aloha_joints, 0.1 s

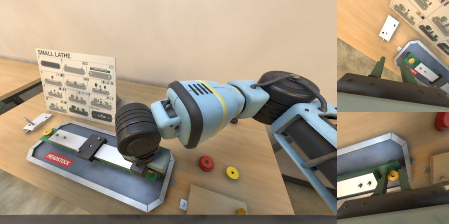R joints 119 3 -89 115 91 -91 132, 315 53 68, 0 -1 -100, -34 -94 1, 28. L joints 143 75 -100 78 94 -105 -170, 469 580 189, 1 0 -100, 12 -99 1, 42. Torso joints 396. Base. Head 0 46. Camera 198 0 441, 69 0 -72, 0 -100 0
[2.498, 1.311, -1.743, 1.364, 1.634, -1.839, -2.966, 0.38, 2.075, 0.059, -1.561, 2.008, 1.596, -1.580, 2.299, 0.26, 0.396, 0.000, 0.000, 0.000, 0.001, 0.808]

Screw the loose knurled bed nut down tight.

[2.498, 1.311, -1.743, 1.364, 1.634, -1.839, -2.966, 0.38, 2.069, 0.063, -1.559, 2.011, 1.589, -1.577, 2.573, 0.00, 0.396, 0.000, 0.000, 0.000, 0.000, 0.808]
